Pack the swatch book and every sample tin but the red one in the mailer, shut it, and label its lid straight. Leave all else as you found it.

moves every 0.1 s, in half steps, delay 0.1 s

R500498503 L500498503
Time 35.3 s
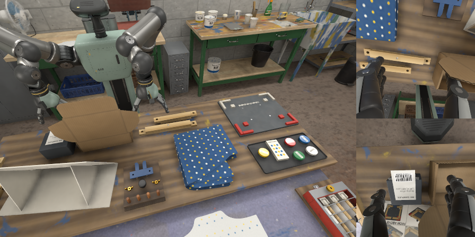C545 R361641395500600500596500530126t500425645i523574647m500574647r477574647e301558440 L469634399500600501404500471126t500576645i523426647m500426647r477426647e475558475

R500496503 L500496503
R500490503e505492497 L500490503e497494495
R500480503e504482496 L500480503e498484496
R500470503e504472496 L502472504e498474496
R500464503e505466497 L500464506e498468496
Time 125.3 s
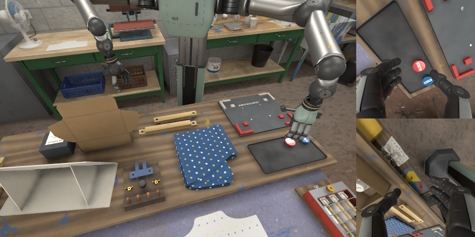C545 R425641461517598495526501597062t500459645i523539647m500539647r477539647e376542523 L634650383502600504535496594062t500540645i523461647m500461646r477461646e634548448

B476542499
B479537500
B484529500
B489520500
B493512500
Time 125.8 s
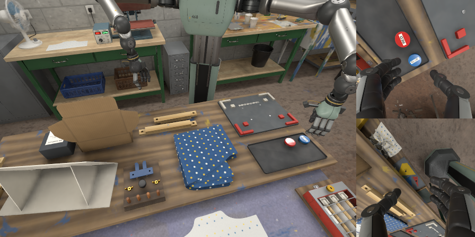C545 R450641468517598495526501596062t500459645i523539647m500539647r477539647e401542530 L659650389502600504535496593062t500540645i523461647m500461646r477461646e659548453

hold
hold
hold
hold
hold
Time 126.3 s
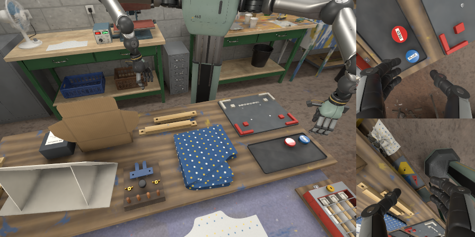C545 R452642468517598495526500596062t500459645i523539647m500539647r477539647e404542530 L661650389502600504535496593062t500540645i523461647m500461646r477461646e663548454

L501512501
L497528500
L493544499
L491554498
L494558498499500501500
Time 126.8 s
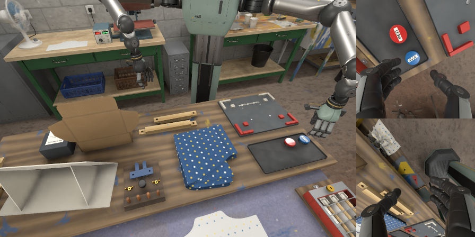C545 R453642469517598495526501596062t500459645i523539647m500539647r477539647e404542530 L662655389502600504535496593062t500540645i523461647m500461646r477461646e661551453

L496556499
L499548501
L497538503
L499530501
L499524501
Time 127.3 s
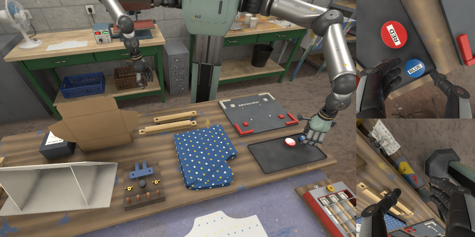C545 R453642469517598495526500596062t500459645i523539647m500539647r477539647e404542530 L661671388501600504535496593062t500540645i523461647m500461646r477461646e656559449

L499514501
L500502503
hold
hold
Lt500498500i500502500m500502500r500502500
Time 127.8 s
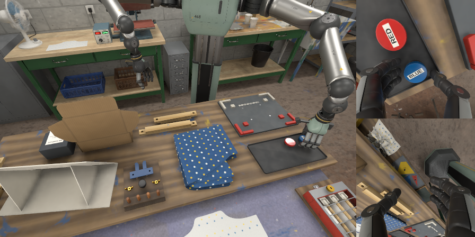C545 R452642469517598495526500596062t500459645i523539647m500539647r477539647e404542530 L660674388501600503535497593062t500540645i523461646m500461646r477461646e655561449

Lt500495500i500505500m500505500r500505500
Lt500491500i500509500m500509500r500509500
Lt500489500i500511500m500511500r500511500
Lt500488500i500512500m500512500r500512500
Lt500488500i500512500m500512500r500511500
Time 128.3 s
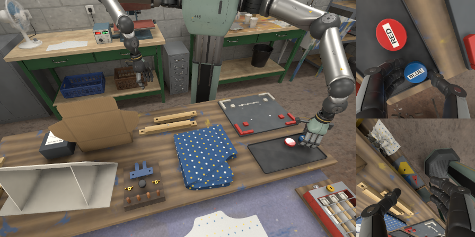C545 R452642469517598495526500596062t500459645i523539647m500539647r477539647e404542530 L660674388501600503535497593045t500532645i523470647m500469646r477470646e655561449

Lt500498500i500499500m500501500r500499500
Lt500495498i500498500m500504499r500498500
Lt500489496i500500499m500507498r500499499
Lr500502499
Lt500487497i500506499m500511498r500506499
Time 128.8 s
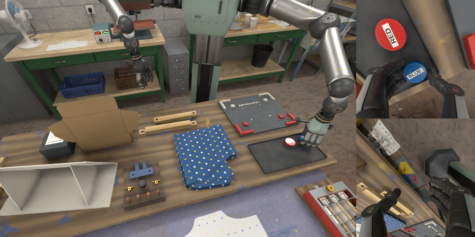C545 R452642469517598495526500596062t500459645i523539647m500539647r477539647e404542530 L660674388501600503535497593042t500529645i523474646m500469647r477475646e655561449

Lm500512498
Li500505499m500513498
hold
hold
hold
L500496503
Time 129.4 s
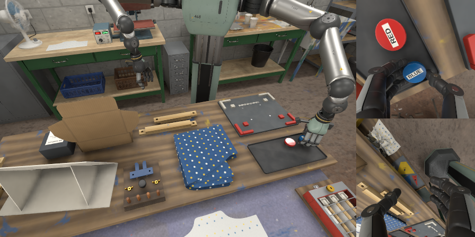C545 R452642469517598495526500596062t500459645i523539647m500539647r477539647e404542530 L660674388501600503535497593041t500528645i523475646m500469647r477480645e655561449

L500482503
L499464501
L490442505500502500500
L481424510500506500500e519454509
L470412513500508500500
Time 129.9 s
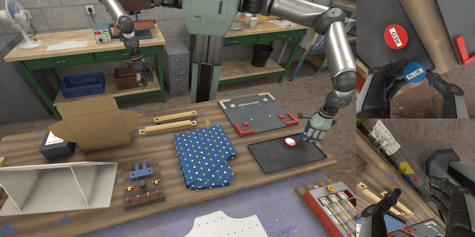C545 R453642468517598495526500596062t500459645i523539647m500539647r477539647e404542530 L659665388501600503536497593041t500528645i523475646m500469647r477480645e658557451

L454410515500510500500
L435424522501514501500
L412438526501518501500
L397464532500520500500e494478495
L386484535500520500500
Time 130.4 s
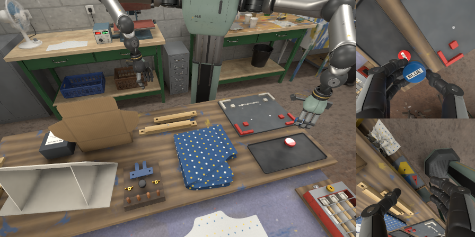C545 R453642469517598495526500596062t500459645i523539647m500539647r477539647e404542530 L642645393501600503549497587041t500528645i523475646m500469647r477480645e664546455

L380496538501520501500
L380500538501522501500
L382498537500522500500
L382498537499520501500e450496463
L382498537500520503500e440492460
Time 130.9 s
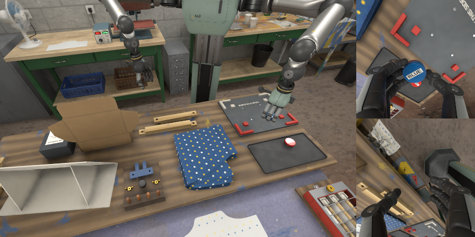C545 R452642469517598495526500596062t500459645i523539647m500539647r477539647e404541530 L609645402502600502565497576041t500528645i523475646m500469647r477480645e657545449

L383496538501522501500e435496459
L383498538499522501500e427496459
L380500538499520501500
L383498535500520503500
L385498537501522501500
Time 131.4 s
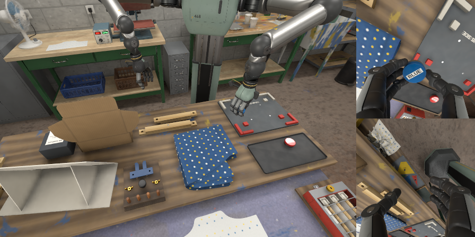C545 R452642469517598495526500596062t500459645i523539647m500539647r477539647e404542530 L579645410501600501578498563041t500528645i523475646m500469647r477480645e639543438

L380498538499522501500e395488471
L383498538499520501500e388478478
L383496538499520501500e387488485
L385498537499520501500e392502492
L385498537500522503500e394506499
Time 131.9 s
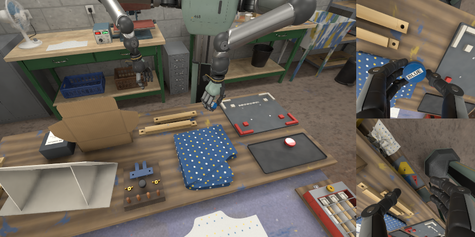C545 R452642469517598495526500596062t500459645i523539647m500539647r477539647e404542530 L542645421501600501590499544041t500528645i523475646m500469647r477480645e610541431

L387498536500522503500e389508508
L399498533499518501500e400506513
L412498529499516501500e409506518
L439496521499512501500
L460496515499508501500
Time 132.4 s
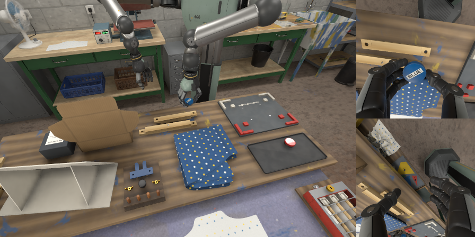C545 R452642469517598495526500596062t500459645i523539647m500539647r477539647e404542530 L514645429500600500596499528041t500528645i523475646m500469647r477480645e583542433

L483500507
hold
hold
hold
hold
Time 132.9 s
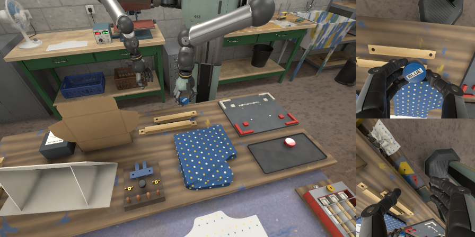C545 R452642469517598495526500596062t500459645i523539647m500539647r477539647e404542530 L510645429500600500597500525041t500528645i523475646m500469647r477480645e577543434

hold
hold
L506498502
hold
Lt500489497m500514497
hold
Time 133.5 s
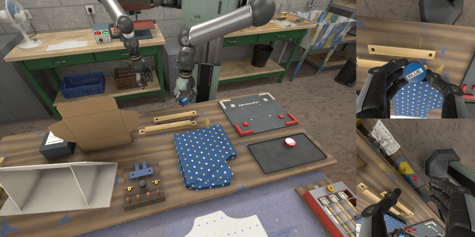C545 R452642469517598495526500596062t500459645i523539647m500539647r477539647e404542530 L510645430500600500597500525041t500528645i523475646m500469647r477480645e578543434

hold
B501498500
B505492500
L501498501 B510483500
B515474500
L494500500501500499500 B519466500
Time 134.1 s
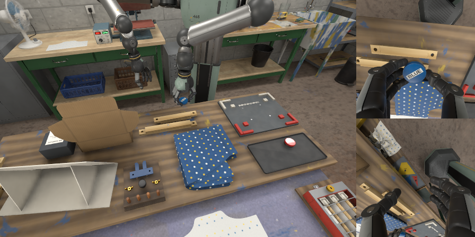C545 R449641468516598495526501596062t500459645i523539647m500539647r477539647e400542529 L507644429500600500597500525041t500528645i523475646m500469647r477480645e573543433

B523460499
B527454499
B530449500
B531446500
B532444499
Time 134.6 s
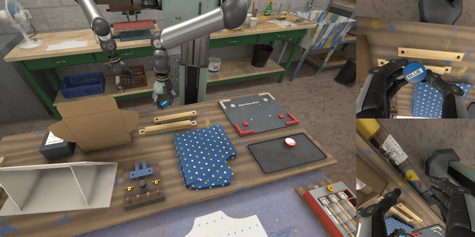C545 R422642461517598495526500596062t500459645i523539647m500539647r477539647e374542523 L480645422500600501597500525041t500528645i523475646m500469647r477480645e547543426

B534442499
B533443500
B532444500
L504498501 B530448499
B527454499
